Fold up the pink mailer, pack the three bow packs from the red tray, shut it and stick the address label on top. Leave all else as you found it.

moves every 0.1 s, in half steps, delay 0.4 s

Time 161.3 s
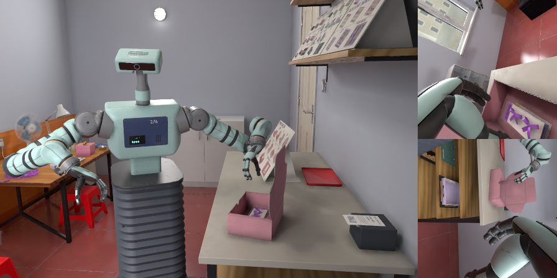C512 R404599501517584449595500532056t513505605i518573605m504574605e318583552 L541599554519596478569503573056t512495605i518427605m503426605e551591643

hold
hold
B501499505
B503497515
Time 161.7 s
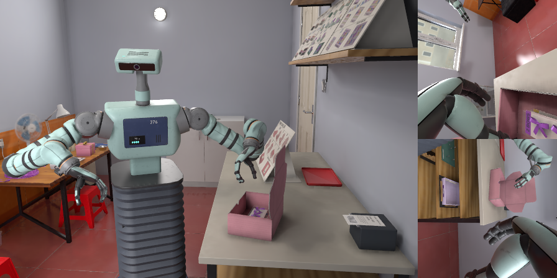C512 R404599500517584449595500532056t513505605i518573605m504574605e318583552 L535598545525591467580500559056t512495605i518427605m503426605e550594633

B505494526
B506492536
B508490545
B510489553
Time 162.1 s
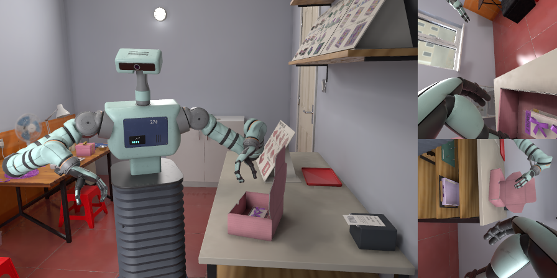C512 R405599500518584449594500533056t513505605i518573605m504574605e320583549 L536598546525591467580500560056t512495605i518427605m503426605e550594635

B512487560
B513486567
B514485572
B514484575
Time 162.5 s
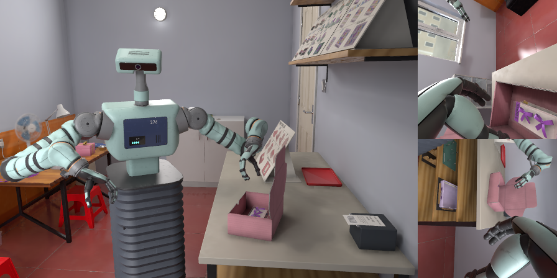C512 R416599495523584451591500542056t513505605i518573605m504574605e325583537 L542598554528591470573500568056t512495605i518427605m503426605e546594643

B515484577
B515484578
B515484576
B514484573
